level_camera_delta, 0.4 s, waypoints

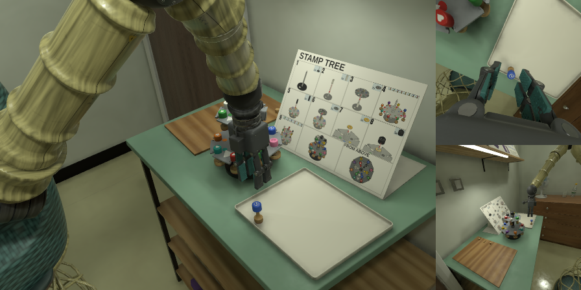R -10 644 851, 0 100 1, 69 0 -72, 40. Base. Camera 779, -8 54 84, 99 15 0

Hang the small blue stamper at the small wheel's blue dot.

R496540476499500500500 B500500500
